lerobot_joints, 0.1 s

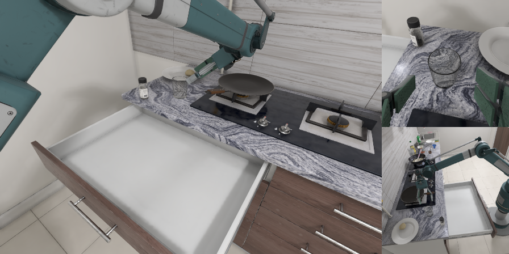R joints 8 51 108 48 100 82, 1083 83 1022, -7 75 -65, 100 9 0, 109. Torso joints 69. Camera 304 -317 1359, 71 38 -59, 49 -87 3
{"j1.pos": 7.7, "j2.pos": 51.2, "j3.pos": 107.9, "j4.pos": 48.4, "j5.pos": 99.6, "j6.pos": 81.7, "grip.pos": 66, "t1.pos": 68.8}

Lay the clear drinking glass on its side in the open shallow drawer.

{"j1.pos": 7.5, "j2.pos": 51.3, "j3.pos": 108.1, "j4.pos": 48.4, "j5.pos": 99.5, "j6.pos": 81.8, "grip.pos": 66, "t1.pos": 68.7}
